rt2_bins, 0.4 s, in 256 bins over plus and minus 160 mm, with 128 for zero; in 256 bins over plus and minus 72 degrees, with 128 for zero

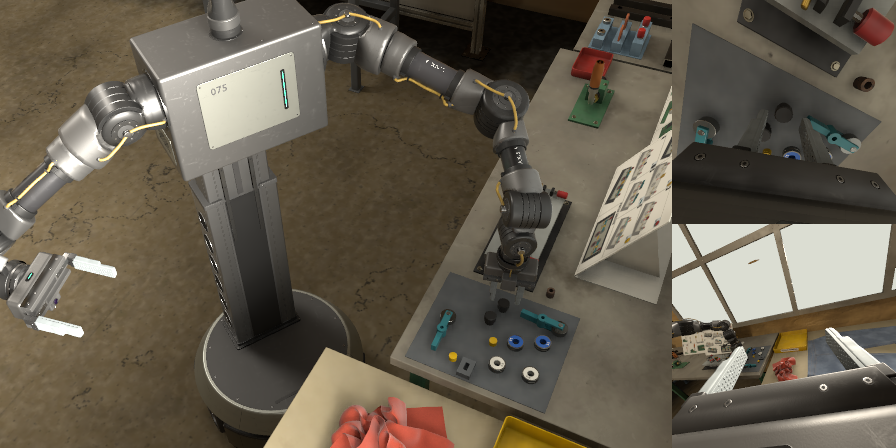R 452 -440 463, 70 71 -7, 71 -70 -5, 110. L 572 377 51, 0 0 -100, 70 72 0, 45. Camera 1327 -417 1435, -61 30 -73, 49 87 -5

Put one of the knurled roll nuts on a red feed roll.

0 128 128 128 128 128 128 0 129 128 111 128 128 128 151
